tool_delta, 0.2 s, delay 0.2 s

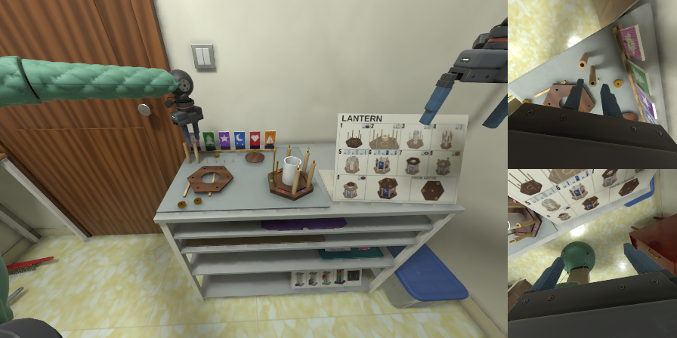R 432 125 349, 0 100 0, 99 0 -16, 110. L -258 313 654, 0 100 0, 61 0 79, 32. Base. Camera 446, 0 59 81, 100 0 0

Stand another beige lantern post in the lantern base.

R500500500 L499500518 B500500500
